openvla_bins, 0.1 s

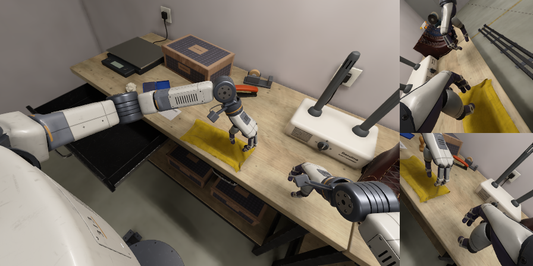R 287 162 561, -16 60 78, 27 -74 62, 33, tips 15 23 124, 24 71 125, 6 71 125, -10 40 66, -21 39 60. L 146 42 680, -5 63 77, -85 -43 29, 33, tips 15 -23 124, 24 -71 126, 6 -71 125, -10 -40 66, -21 -39 60. Base. Camera 1510, 3 -64 -77

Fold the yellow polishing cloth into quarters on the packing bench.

128 128 128 128 128 128 88 128 128 128 128 128 128 128 128 128 128 128 128 128 128 128 131 129 127 128 130 131 88 128 128 128 128 128 128 128 128 128 128 128 128 128 128 128 128 128 128
